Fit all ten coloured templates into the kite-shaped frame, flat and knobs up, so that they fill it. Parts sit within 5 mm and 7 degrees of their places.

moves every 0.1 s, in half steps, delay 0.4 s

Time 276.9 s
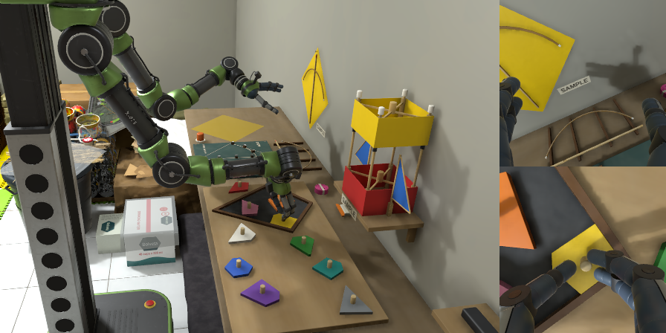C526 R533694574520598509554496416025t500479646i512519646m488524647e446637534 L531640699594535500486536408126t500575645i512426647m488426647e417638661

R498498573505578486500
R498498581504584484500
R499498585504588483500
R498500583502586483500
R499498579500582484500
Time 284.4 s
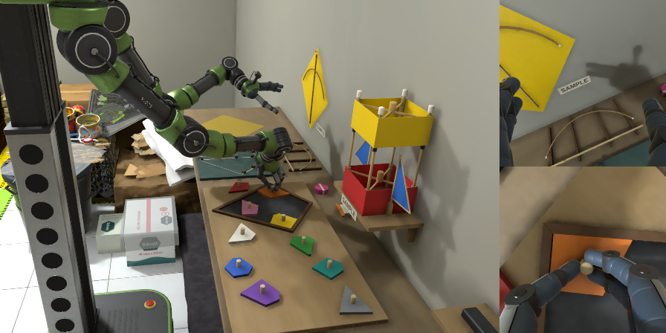C526 R525700622521596520583494445005t500489645i512511647m488512646e456624557 L531640699594535500486536408126t500575645i512426647m488426647e417638661

R491450498500498500500i500511500m500510500
R476456502502492500500t500490500
R454472507506484500500
R421488514510470500500
R396494520515458500500
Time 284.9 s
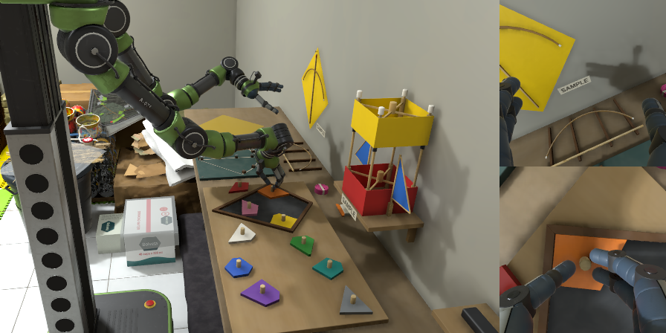C526 R525693622521596520583493445026t500478645i512521647m488522646e454626556 L531640699594535500486536408126t500575645i512426647m488426647e417638661

R382500521515454502500
R386500522513456503500
R413506516511466503500
R443510510507476502500
R472514505
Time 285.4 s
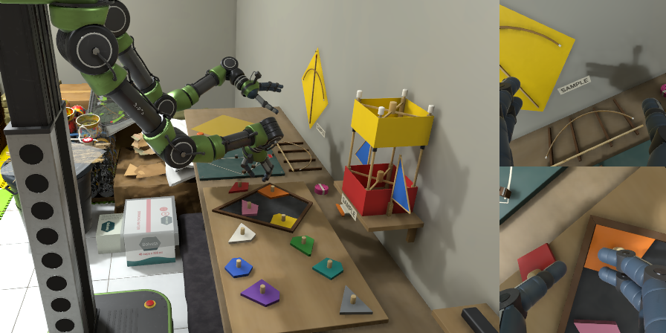C526 R507690626514594532594497466034t500474645i512525647m488525646e444634553 L531640699594535500486536408126t500575645i512426647m488426647e417638661

R490514500
R497510497
hold
hold
hold
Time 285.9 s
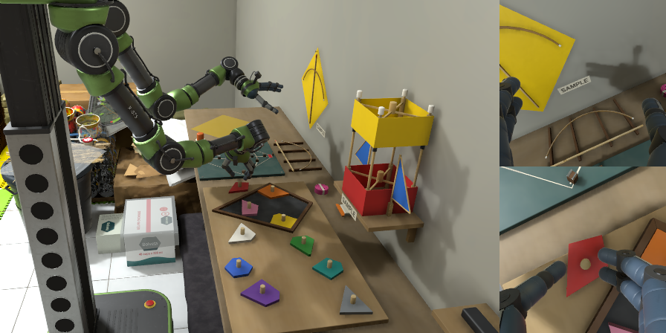C526 R494692629507592539599500483034t500474645i512525647m488525646e439637552 L531640699594535500486536408126t500575645i512426647m488426647e417638661

R498516499t500504500i500496500m500496500
R498532499i500495500m500495500
R498534499t500504500i500495500
R500524498t500504500i500495500m500495500
R500512500502500500500t500504500i500495500m500495500
R500506498t500504500i500495500m500495500
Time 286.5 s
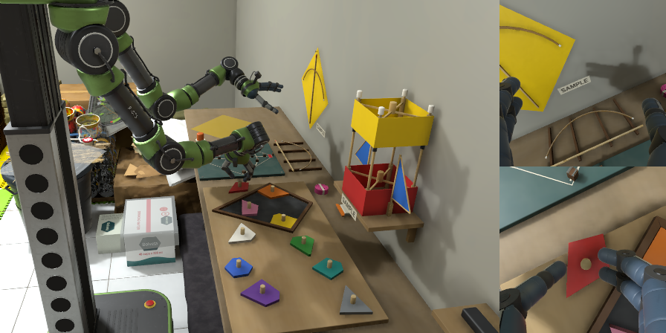C526 R494695629507592538598500483031t500475645i512523647m488523646e439637552 L531640699594535500486536408126t500575645i512426647m488426647e417638661

R498502499t500504500i500495500m500495500
Rt500504500i500495500m500495500
Rt500504500i500495500m500495500
Rt500504500i500495500m500495500
Rt500504500i500495500m500501500
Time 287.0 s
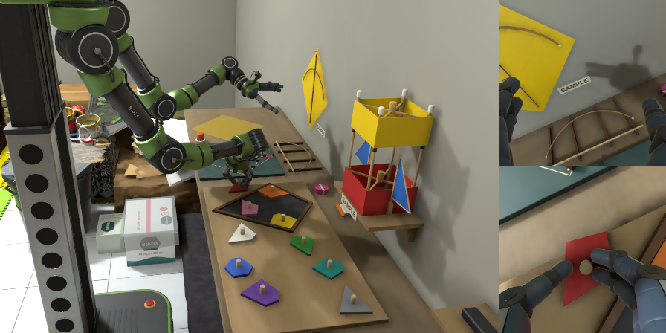C526 R495699629507592539599500483018t500481645i512516647m488516646e439636552 L531640699594535500486536408126t500575645i512426647m488426647e417638661

Rt500504500i500495500
Rt500499500i500494500
Rt500502499i500498499m500496499
Rt500505498i500496498m500492498
Ri500497497m500493498
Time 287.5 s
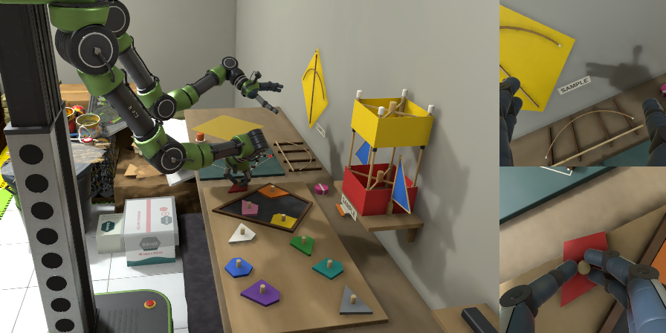C526 R495700629507592539599500483007t500487645i512509647m488512647e439636552 L531640699594535500486536408126t500575645i512426647m488426647e417638661

Rt500506498i500496498
hold
Ri500497499
hold
hold
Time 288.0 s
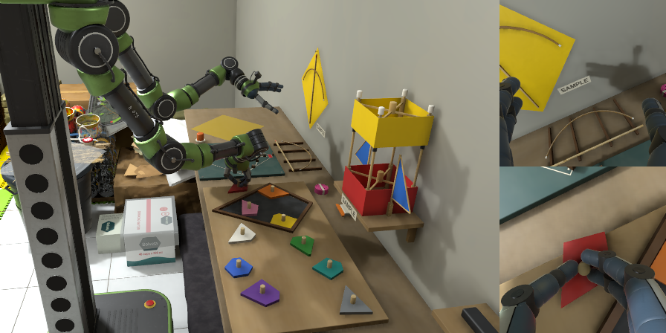C526 R494700629507592539599500483004t500488645i512507646m488511646e439636552 L531640699594535500486536408126t500575645i512426647m488426647e417638661

R500490498
R500478498
R500458498
R499442496500502500500
R507442494500508500500
R516454488500520500500
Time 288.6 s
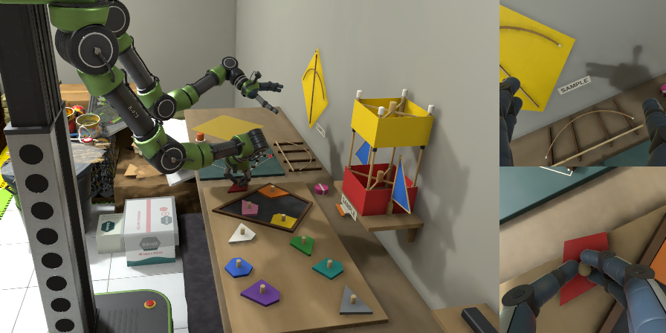C526 R495698629507592539599500483004t500488645i512506646m488511646e439636552 L531640699594535500486536408126t500575645i512426647m488426647e417638661

R534474481500542498500
R553488472500562498500
R567496465500578498500
R575498461499588496500i500499499m500494498
R579498462499592496500t500506498i500498499m500493498
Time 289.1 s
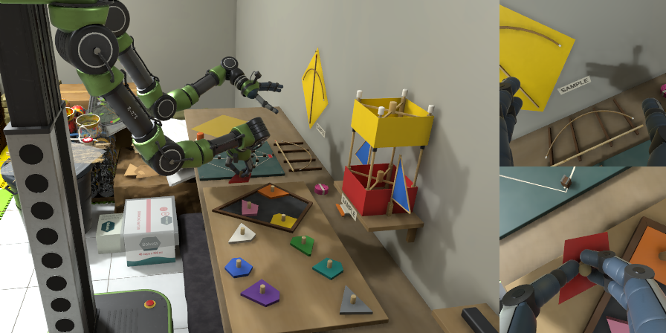C526 R499688627514592537594499466003t500488645i512506646m488511646e438638550 L531640699594535500486536408126t500575645i512426647m488426647e417638661

R579498462497592497500t500506497m500492497
R581498461497592497500t500507497i500497499
R581498461497594497500m500491497
R581496461497594497500
R581496463497594497500i500497499
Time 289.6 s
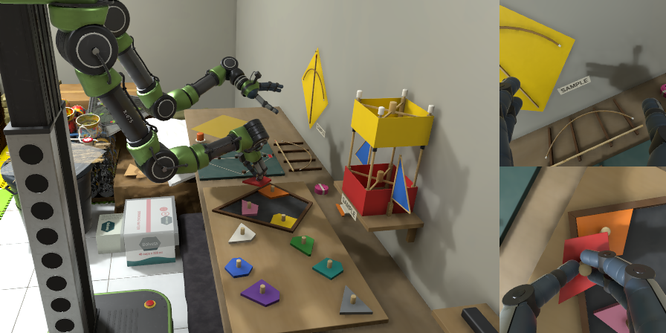C526 R515688619533592520557497418003t500489645i512506646m488511647e435640546 L531640699594535500486536408126t500575645i512426647m488426647e417638661

R583496463498592499500
R581498463498590499500
R574500467496582499500
R563504472496568499500
R543518481498546499500
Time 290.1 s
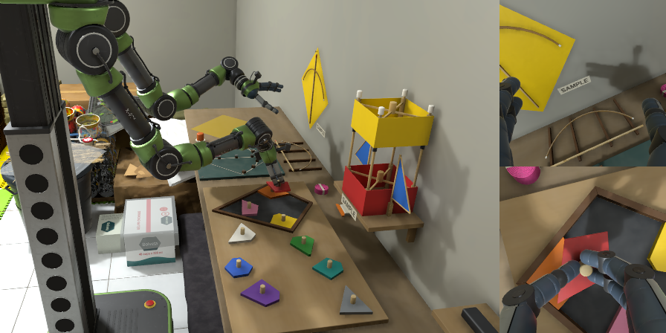C526 R534688610537592490487495401002t500489644i512506646m488511647e439637549 L531640699594535500486536408126t500575645i512426647m488426647e417638661

R523532486498526499500m500490496
R508534492500512498500
R501524496t500503499i500501500m500492496
hold
hold
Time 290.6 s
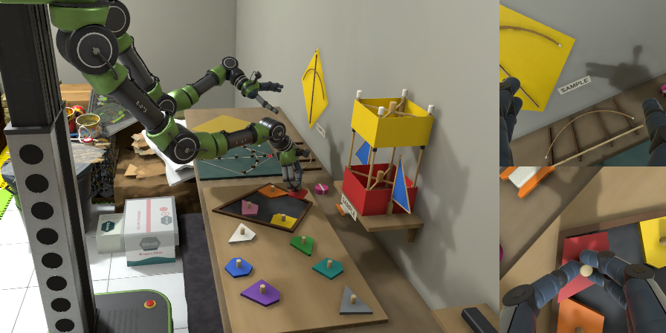C526 R547691604528592472443493418002t500489644i512506646m488511647e450629557 L531640699594535500486536408126t500575645i512426647m488426647e417638661

Ri500499500
hold
hold
R501502498495486512500
R504504499493474522500
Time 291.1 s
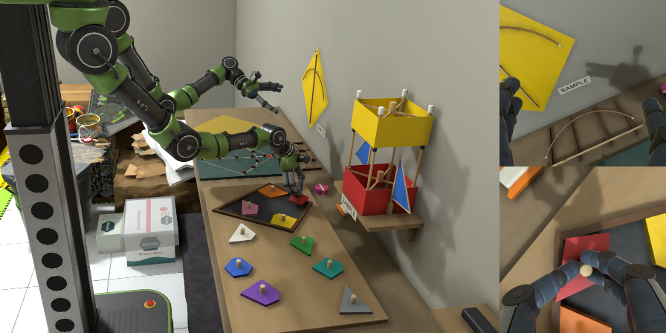C526 R547694604528592472441493419003t500489645i512506646m488511646e450628557 L531640699594535500486536408126t500575645i512426647m488426647e417638661

R504504499495478520500
R500506498499488513500t500505498m500492497
R499512496504496507500t500504499m500493497
R500514494510500508500
R502516493513500509500
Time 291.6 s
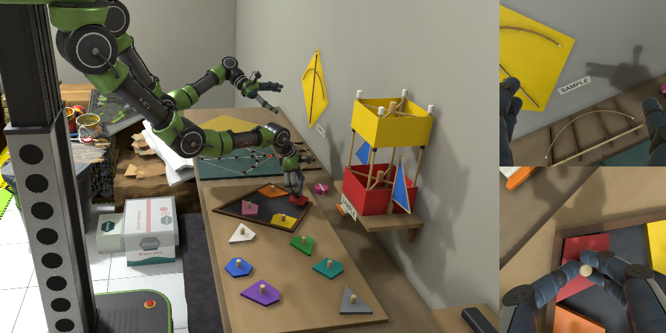C526 R548695604522593471452485414003t500489645i512506646m488511646e455624558 L531640699594535500486536408126t500575645i512426647m488426647e417638661

R505512495512500507500
R503510497510500506500
R503506497
R501502498
hold
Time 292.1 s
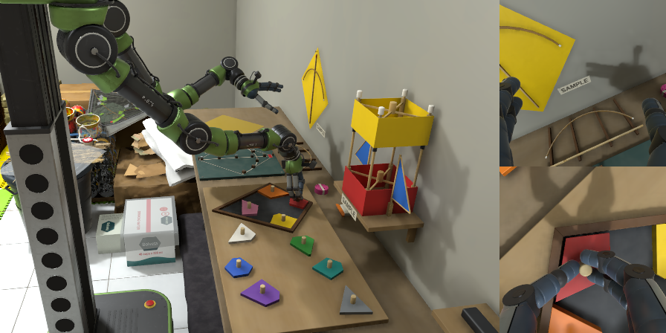C526 R549699604517596477454487412003t500489645i512506646m488511646e459622558 L531640699594535500486536408126t500575645i512426647m488426647e417638661

hold
Rm500492497
hold
Rt500504498
Rt500505498m500491497
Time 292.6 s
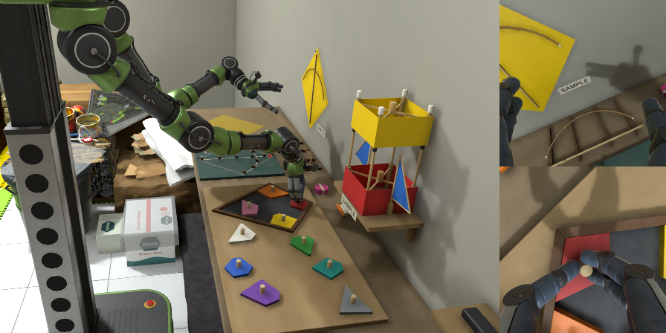C526 R549700604515597480454489412003t500489645i512506646m488511646e460621558 L531640699594535500486536408126t500575645i512426647m488426647e417638661

Rt500504498m500493497
Rt500501500m500498499
R497498497t500499500i500501500m500501500
R497496497t500498500i500503500m500502500
R497494497t500496500i500504500m500503500
R499488496t500495500i500505500m500504500
R497478497t500488500i500516500m500512500
R497462497i500516500
R497450495t500492501m500508500
R494454485500504500500
R492466467500508498500
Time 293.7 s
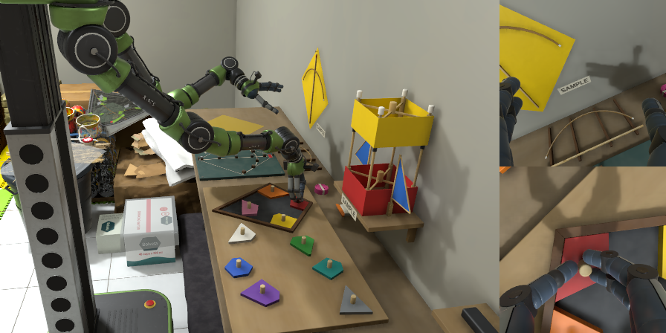C526 R549699603515597480454489412012t500484645i512510646m488515647e459622557 L531640699594535500486536408126t500575645i512426647m488426647e417638661

R486482437497516497500t500499500
R481492408497522495500
R479498386496528493500
R480500373494532493500
R485500368494534493500
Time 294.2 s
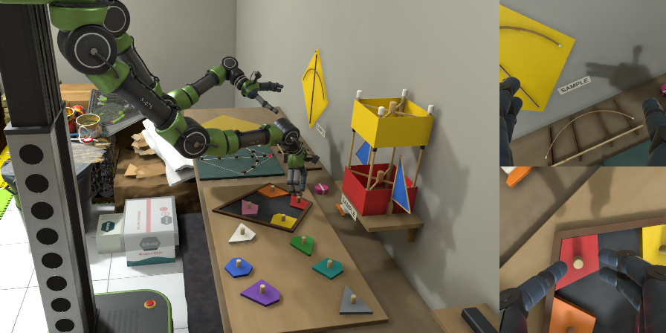C526 R548690600516597479451489413034t500474646i512525646m488525647e455627553 L531640699594535500486536408126t500575645i512426647m488426647e417638661

R492500368494536493500
R500500368492536492500
R504500369492536492500
R509498380492534494500
R511500396493530496500
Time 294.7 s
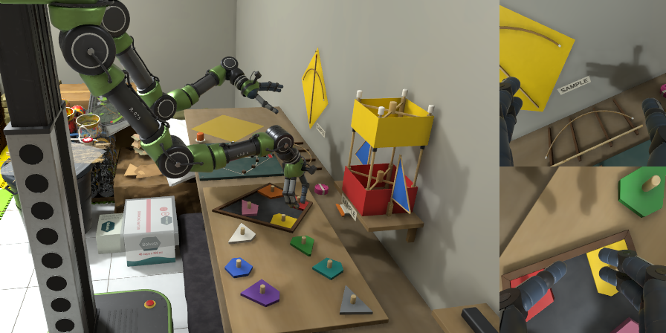C526 R545690573515595472432490427034t500474646i512525646m488525647e444637541 L531640699594534499486536408126t500575645i512426647m488426647e417638661

R508506426493520498500
R505514453495512497500
R501516479
R500514490
hold
